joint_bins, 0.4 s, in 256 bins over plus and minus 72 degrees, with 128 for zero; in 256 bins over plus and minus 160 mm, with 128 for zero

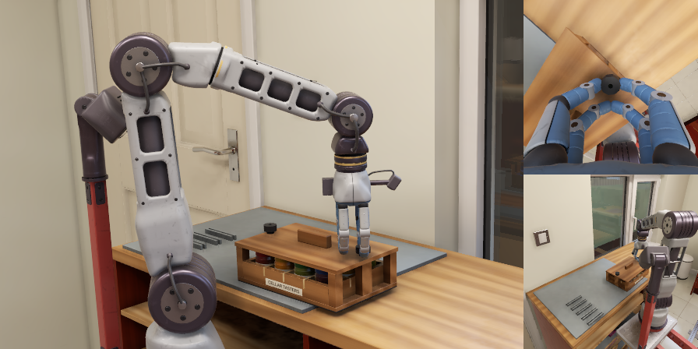R joints 32 -11 124 0 67 96, 592 -169 111, 0 -1 -100, -61 -79 0, 20, tips 19 -18 146, 18 18 146, -18 6 143, -18 -5 142. Torso joints 246. Base. Camera -418 -1314 601, 56 80 -22, 81 -58 -5

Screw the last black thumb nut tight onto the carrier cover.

124 130 126 128 128 216 11 128 128 128 128 128 128 128 128 128 128 128 128 128 128 128 128
